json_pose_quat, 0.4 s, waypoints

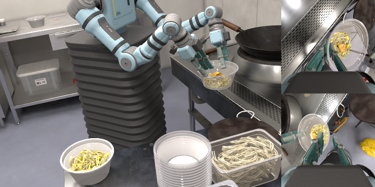R 522 -116 943, 37 38 -85, 0 -91 -41, 28. L 543 52 896, 31 -37 -88, 0 -92 39, 5. Camera 904 -1146 1409, -50 74 -45, 85 51 -12
{"right": {"position": [0.522, -0.116, 0.943], "rotation": [0.204, -0.961, 0.040, -0.185], "gripper": 0.028}, "left": {"position": [0.543, 0.052, 0.896], "rotation": [0.194, 0.968, 0.032, 0.152], "gripper": 0.005}}

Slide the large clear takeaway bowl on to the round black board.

{"right": {"position": [0.543, -0.096, 0.898]}, "left": {"rotation": [0.195, 0.968, 0.032, 0.152], "gripper": 0.002}}
